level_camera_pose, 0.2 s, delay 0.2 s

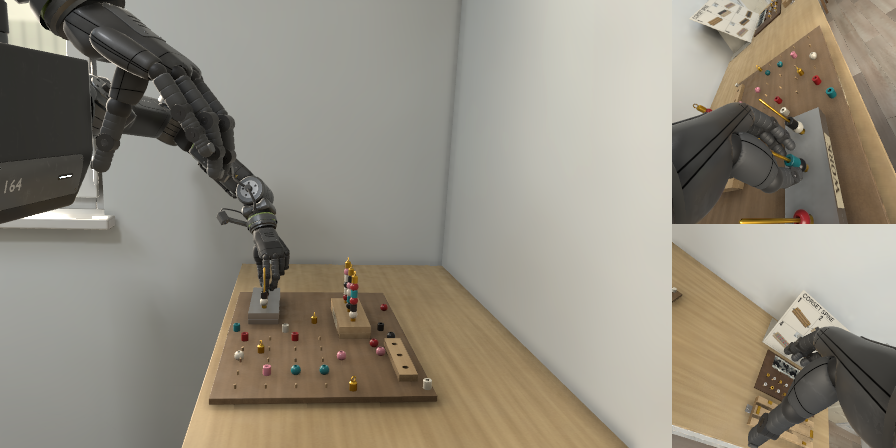R -137 38 417, 0 100 0, 100 0 -9, 81, tips 13 -10 103, 18 89 104, 3 90 105, -11 90 102, -24 88 86. L -137 345 1060, 0 100 -1, -49 0 87, 18, tips 12 -24 105, 20 -55 105, 5 -54 105, -8 -34 55, -18 -33 50. Base. Camera 416, 1 20 98, 100 -3 0
R466510354500600500600500491081t500500500i500500500m500500500r500500500l500500500 L466586515500600499451500587018t500500500i500500500m500500500r500500500l500500500 B500500500

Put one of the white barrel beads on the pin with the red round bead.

L466567515500600500453500588022t500502500i500498500m500498500
